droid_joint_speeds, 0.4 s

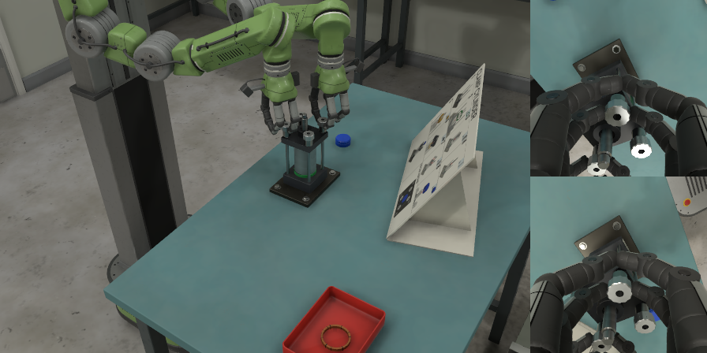R joints -19 5 57 53 118 151 -15, 531 -45 189, 0 0 -100, -88 48 0, 0, tips 19 -6 142, 18 5 141, -18 19 146, -18 -17 146. L joints -16 28 38 41 128 137 -65, 613 50 189, 0 0 -100, 88 -48 0, 0, tips 18 8 142, 18 -3 140, -18 -19 146, -18 17 145. Torso joints 841. Base. Camera 1224 -984 935, -49 62 -61, 81 59 -5

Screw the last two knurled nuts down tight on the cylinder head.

[-0.08, 0.12, -0.38, 0.39, -0.36, 0.40, 1.76, 1.00, 0.000, 0.000, 0.000, 0.000, 0.003, 0.004, 0.000, 0.000, 0.000, 0.000, 0.000, 0.000, -0.05, 0.11, 0.12, -0.40, 0.17, -0.26, -1.81, 1.00, 0.000, 0.000, 0.000, 0.000, 0.000, 0.000, 0.000, 0.000, 0.000, 0.000, 0.000, 0.000, 0.000, 0.000, 0.000, 0.000]
